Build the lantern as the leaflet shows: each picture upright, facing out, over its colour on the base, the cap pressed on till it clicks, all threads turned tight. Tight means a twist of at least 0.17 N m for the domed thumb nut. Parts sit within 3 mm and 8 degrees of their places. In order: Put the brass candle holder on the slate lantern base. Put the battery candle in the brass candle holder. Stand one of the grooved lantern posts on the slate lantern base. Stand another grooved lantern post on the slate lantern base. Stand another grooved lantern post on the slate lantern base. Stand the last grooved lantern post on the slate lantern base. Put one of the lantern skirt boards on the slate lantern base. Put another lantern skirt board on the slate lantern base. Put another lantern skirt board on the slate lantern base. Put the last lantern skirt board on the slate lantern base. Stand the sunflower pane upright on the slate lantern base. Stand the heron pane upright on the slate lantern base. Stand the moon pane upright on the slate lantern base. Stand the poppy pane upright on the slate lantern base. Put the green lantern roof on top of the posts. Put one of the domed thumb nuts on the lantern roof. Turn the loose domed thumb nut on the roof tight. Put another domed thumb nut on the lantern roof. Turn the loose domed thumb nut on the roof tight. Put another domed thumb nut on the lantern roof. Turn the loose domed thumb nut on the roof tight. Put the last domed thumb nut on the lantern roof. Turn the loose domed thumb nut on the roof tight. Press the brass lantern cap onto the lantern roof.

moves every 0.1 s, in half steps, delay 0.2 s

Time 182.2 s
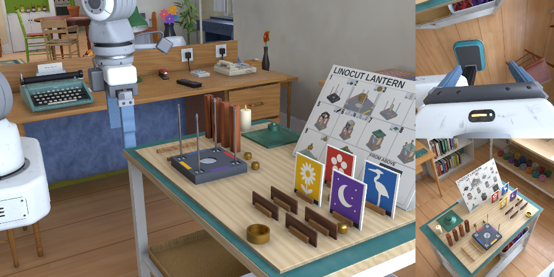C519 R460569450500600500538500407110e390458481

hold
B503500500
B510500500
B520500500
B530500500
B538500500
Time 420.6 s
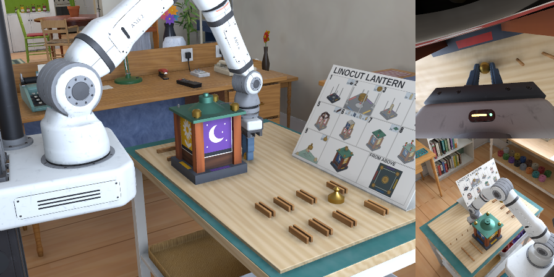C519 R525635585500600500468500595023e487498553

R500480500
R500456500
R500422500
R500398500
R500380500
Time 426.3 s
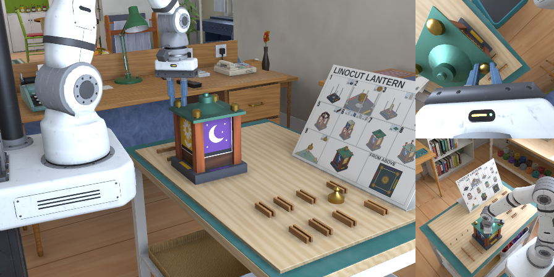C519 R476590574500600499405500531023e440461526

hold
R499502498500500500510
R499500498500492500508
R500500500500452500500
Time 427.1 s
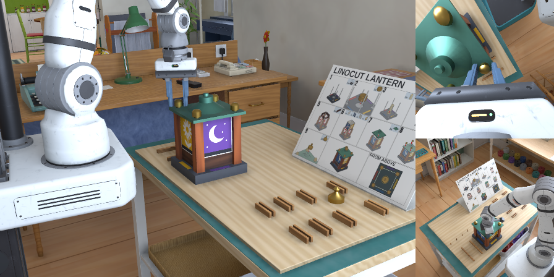C519 R476590574500600499400500493031e440461526

R500500500498376501500
R500500500498376501500
R500500500500376500500
R500500500500376500500
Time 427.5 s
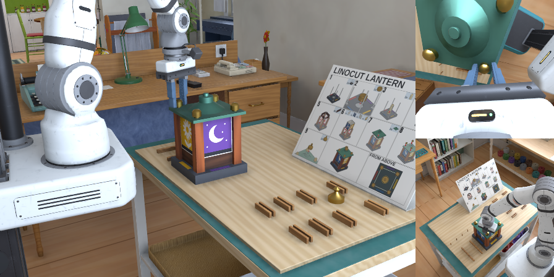C519 R476590574500600499452499412031e439461526

R500500500500376500500
R500500500498374501500
R500500500498376501500
R500500500498376501500
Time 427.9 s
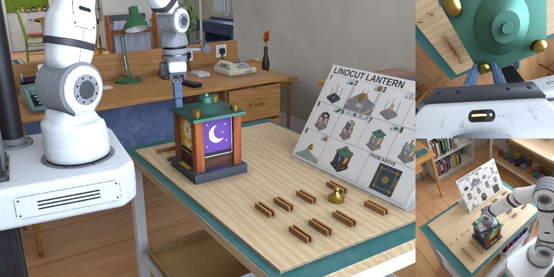C519 R476590574500600499538499407031e439461525

R500500500500376500500
R500500500500376500500
R500498500500376500500
R500500500498374501500
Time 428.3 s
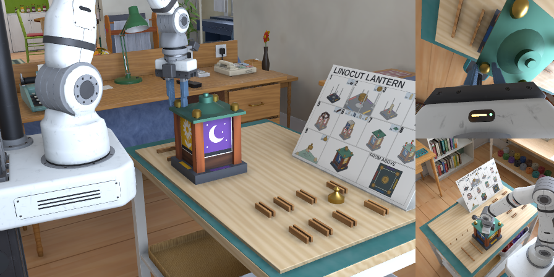C519 R476590574501600499592499460031e439461526

R500500500498374501500
R500500500498376501500
R500498500500376500500
R500500500500376500500
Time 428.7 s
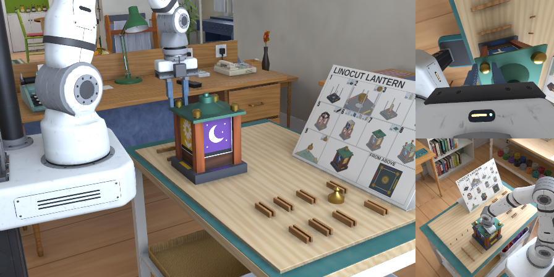C519 R476590574500600499583500556031e439461526

R500500500500384500482
R500500500500426500500
R500500500500470500500
hold
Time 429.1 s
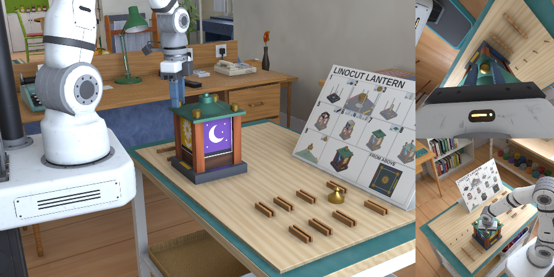C519 R476590574501600499522500597026e439461525

R499500498
hold
R499500498500508500500
R499500498500550500500
R499500498500596500500
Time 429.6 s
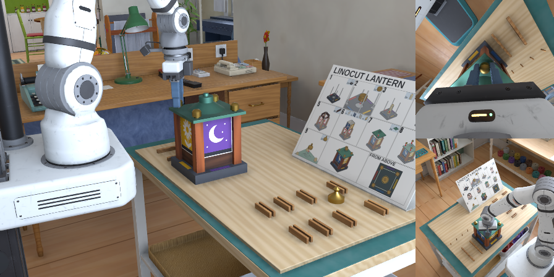C519 R476590574501600500520500598023e439461525

R499500498500620500500
R499500498500624500500
R499500498500626500500
R499500498502626499500
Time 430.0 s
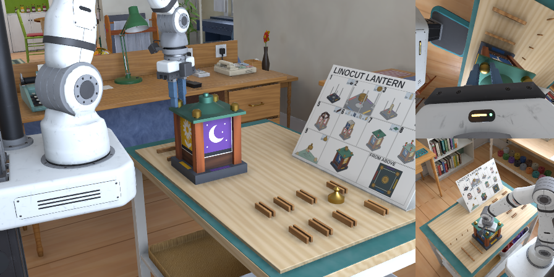C519 R476590574500600499568500573023e439461526

R499500498502626499500
R499500498500626500500
R499500498500626500500
R499500498500626500500
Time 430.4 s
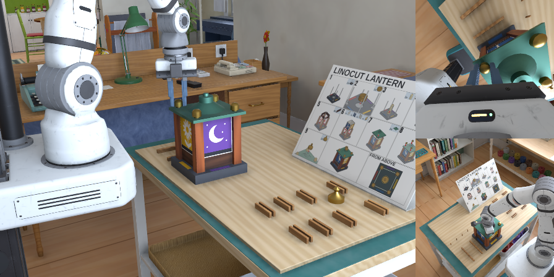C519 R476590574500600499600500494023e440461526

R499500498500624500500
R499500498500624500500
R499500498499624498500
R499500498499626498500
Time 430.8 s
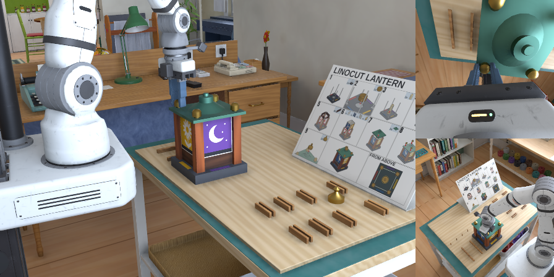C519 R476590574500600499558499418023e440461526

R499500498500626500500
R499500498500624500500
R499500498502624499500
R499500498502624499500
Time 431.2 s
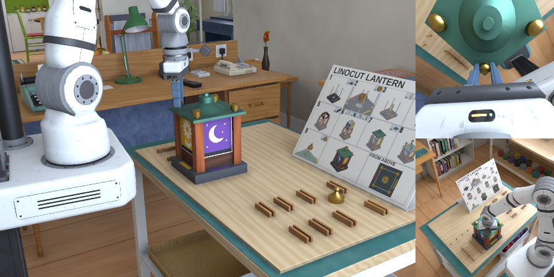C519 R476590574500600499473499404023e440461526

R499500498499624498500
R499500498499624498500
R499500498502624499500
R500500500502618499500
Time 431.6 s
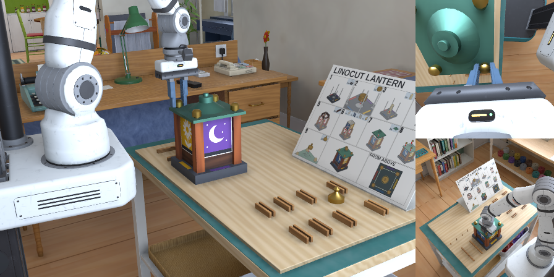C519 R476590574500600499405500470023e440461526

R499500498499576498500
R499500498499530498500
hold
hold
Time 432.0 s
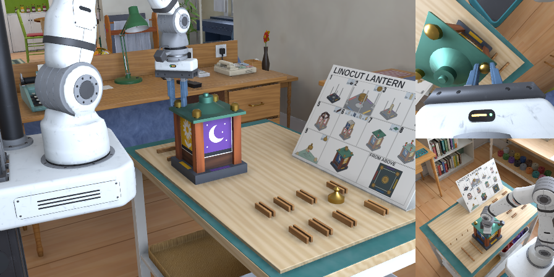C519 R476590574500600499406500534023e440461526

R499500498500500500510
R499500498500500500508
hold
R501500502
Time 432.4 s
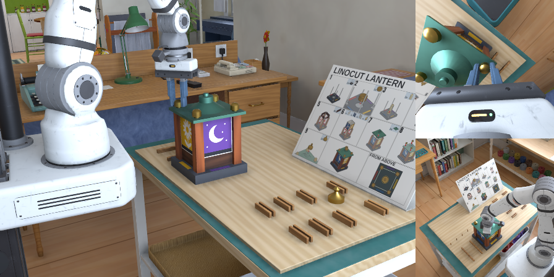C519 R476590574500600500407500537025e440461526

R501500502500490500500
R500500500500450500500
R500500500500406500500
R500500500500382500500
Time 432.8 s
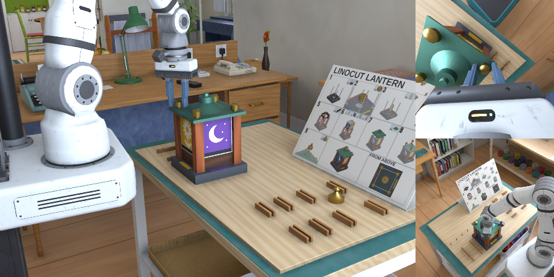C519 R476590574500600500406500534031e440461526

R500500500498376501500
R500498500498376501500
R500498500500376500500
R500500500500376500500
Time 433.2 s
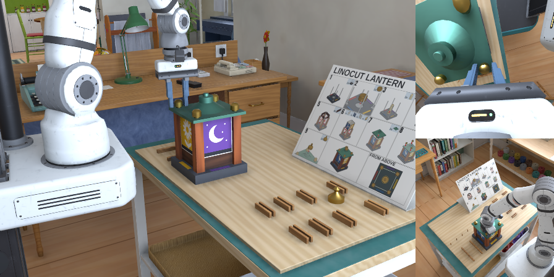C519 R476590574500600499413499451031e440461526

R500500500500374500500
R500500500500374500500
R502500499500376500500
R500500500498376501500
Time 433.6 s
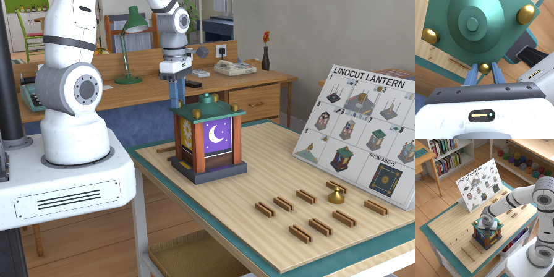C519 R476590574500600499473499404031e440461526

R500500500498376501500
R500500500498376501500
R499500498500376500500
R500500500500376500500
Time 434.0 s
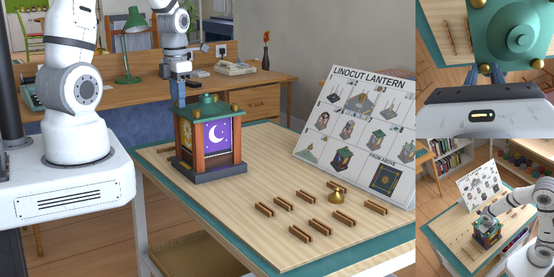C519 R476590574500600499557499418031e440461526

R500498500500376500500
R500498500498376501500
R500500500498376501500
R500500500498376501500
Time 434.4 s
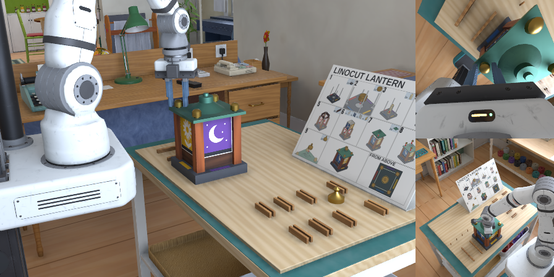C519 R476590574500600500600500503031e440461526

R500500500500376500500
R500500500500374500500
R500500500500382500482
R500500500500424500500
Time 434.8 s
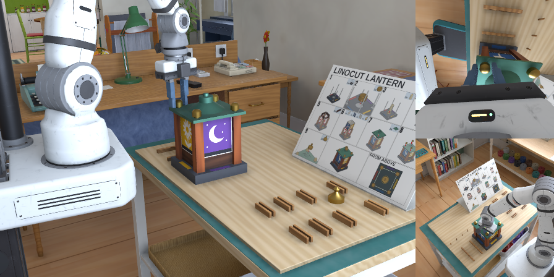C519 R476590574500600499569500572031e440461526

hold
R500500500500496500500
hold
hold
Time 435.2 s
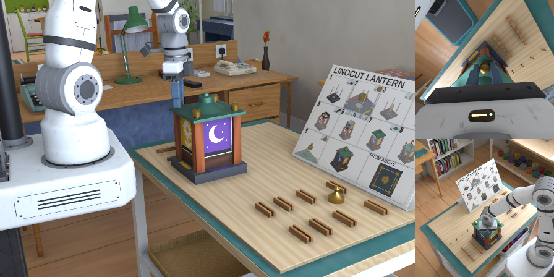C519 R476590574501600499520500598024e440461526

R499500498500508500500
R499500498500550500500
R499500498500596500500
R499500498500620500500
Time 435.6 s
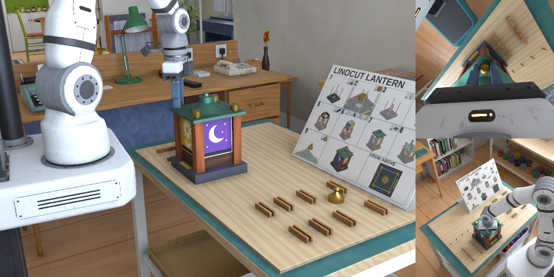C519 R476590574501600499525500597024e440461526

R499500498500624500500
R499500498500624500500
R499500498502624499500
R499500498502624499500
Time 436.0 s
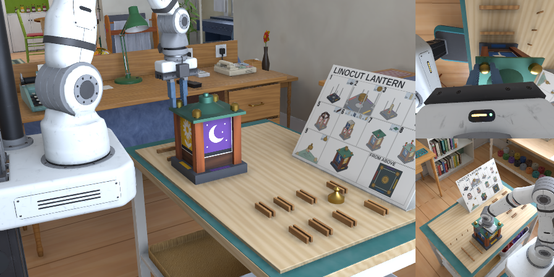C519 R476590574500600499588500547024e440461526

R499500498500626500500
R499500498500626500500
R499500498500624500500
R499500498500624500500
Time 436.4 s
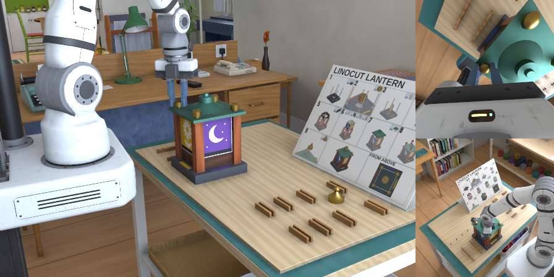C519 R476590574500600499592500461024e440461526

R499500498499624498500
R499500498499624498500
R499500498500624500500
R499500498500624500500
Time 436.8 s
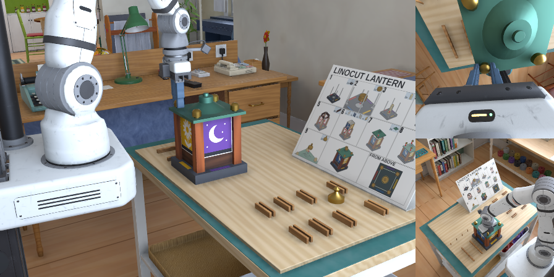C519 R476590574500600499528499404024e440461526

R499500498500626500500
R499500498500626500500
R499500498501624498500
R499500498501624498500
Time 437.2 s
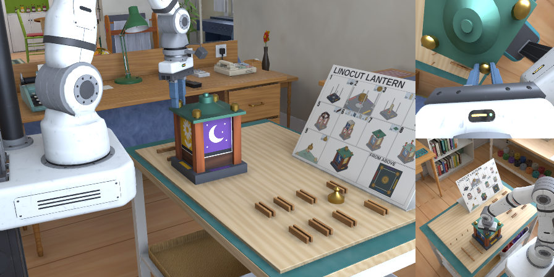C519 R476590574500600499443499418024e440461526

R499500498500624500500
R499500498500624500500
R499500498500616500500
R499500498500576500500
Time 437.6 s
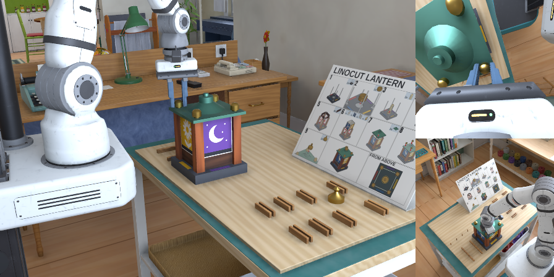C519 R476590574500600499400500492024e440461526

hold
R499500498500506500500
hold
hold
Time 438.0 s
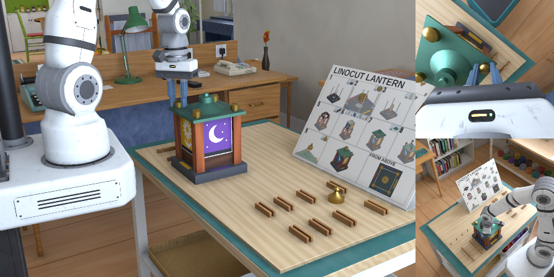C519 R476590574500600499407500536024e440461526

R499500498500498500510
R499500498500498500508
hold
hold
R500498500500492500500
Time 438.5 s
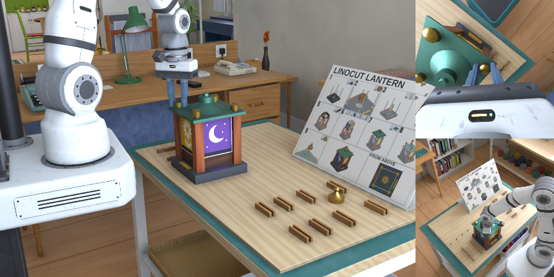C519 R476591574500600499407500536031e440461526

R500498500500452500500
R500500500500408500500
R500500500500384500500
R501500502500378500500
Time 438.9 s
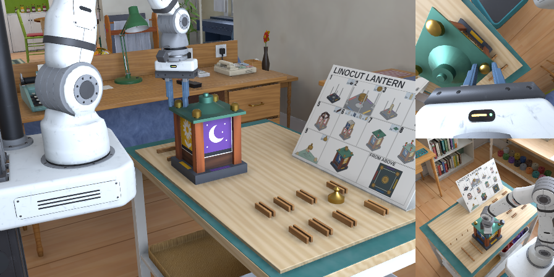C519 R476590574500600499401500515032e440461526

R500500500500378500500
R500500500500378500500
R500500500500378500500
R500500500500378500500
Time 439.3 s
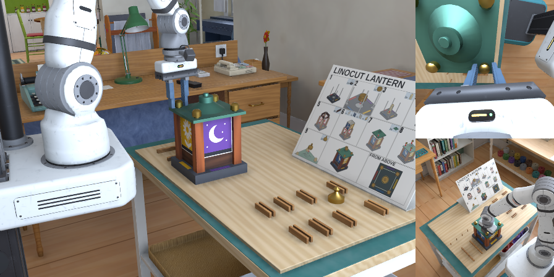C519 R476591574500600499424500435032e440461526

R500500500498380501500
R500498500498380501500
R500498500498378501500
R500500500500378500500
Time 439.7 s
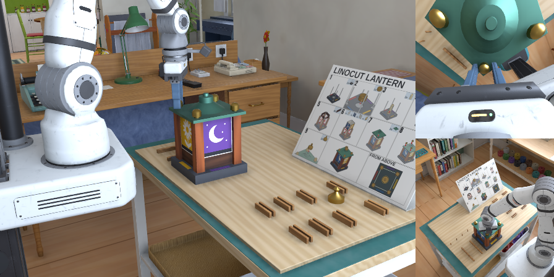C519 R476590574501600499500499400032e440461526

R500500500500378500500
R500500500498378501500
R500500500498378501500
R500500500498380501500
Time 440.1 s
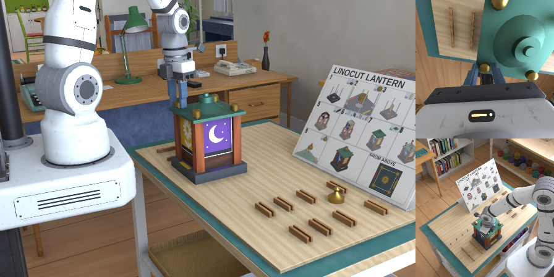C519 R476590574501600499577499436032e440461526

R500500500500380500500
R500500500500378500500
R500500500498378501500
R500500500498386501482
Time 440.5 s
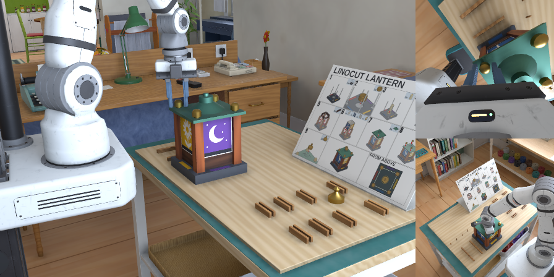C519 R476591574501600499599500517032e440461526

R500500500500426500500
hold
R499498498500496500500
R499498498500508500500
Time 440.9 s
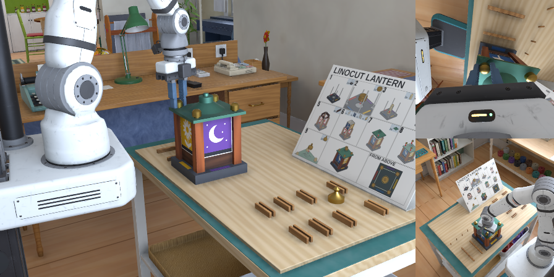C519 R476591574501600499568500573024e440461526

R499498498500550500500
R499498498500596500500
R499498498500620500500
R499498498502626499500
